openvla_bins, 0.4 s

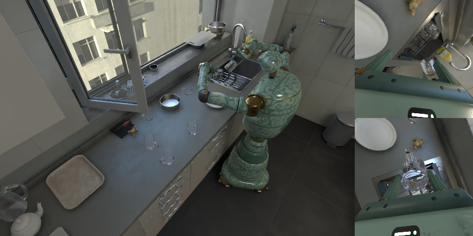R 519 -505 1760, -60 61 52, -58 -78 24, 69. L 307 -372 1679, 46 10 88, 2 -99 10, 110. Base. Camera 1137, -3 -71 -71

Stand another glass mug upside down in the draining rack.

110 125 165 112 209 133 136 69 141 143 94 62 179 255 128 128 128
